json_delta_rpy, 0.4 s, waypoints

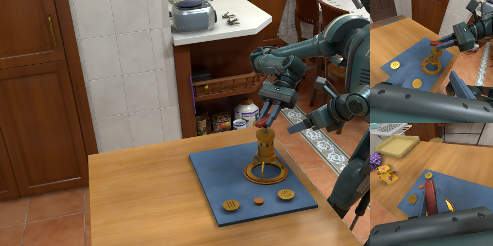R 432 1 1021, 65 48 -59, 60 -80 1, 21. L 375 158 1079, 38 -73 -57, -88 -47 0, 90. Base. Camera 882 1277 1705, -14 -88 -45, -98 20 -9

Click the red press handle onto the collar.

{"right": {"position": {"x": -0.6, "y": -0.8, "z": 0.0}, "grip": 0.42}, "left": {"position": {"x": 0.0, "y": 0.0, "z": -0.2}}}
